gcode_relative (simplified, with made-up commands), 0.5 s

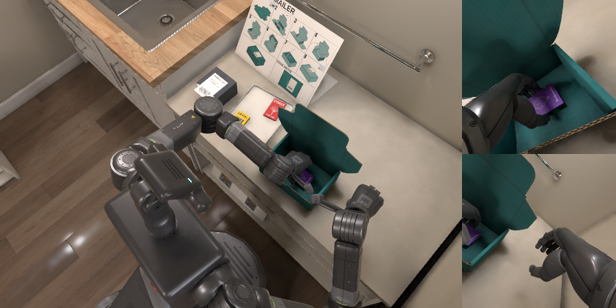R 500 -227 954, 17 4 -98, 96 22 18, 40, tips 15 19 124, 21 75 126, 3 74 125, -13 75 121, -28 77 109. L 491 -15 806, 0 0 -100, -99 -14 0, 53, tips 15 -13 124, 21 -81 125, 4 -81 125, -13 -81 121, -27 -77 110. Base. Camera 65 -318 1979, 22 40 -89, 78 -63 -9

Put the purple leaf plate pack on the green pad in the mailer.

T1 G91 G1 X0.0 Y0.0 Z0.0 A0.0 B0.0 C0.0 S40.7
T2 G91 G1 X0.1 Y1.3 Z-0.2 A0.0 B0.0 C0.0 S38.4
T2 M100 (thumb) -1.0 -0.4 -0.1
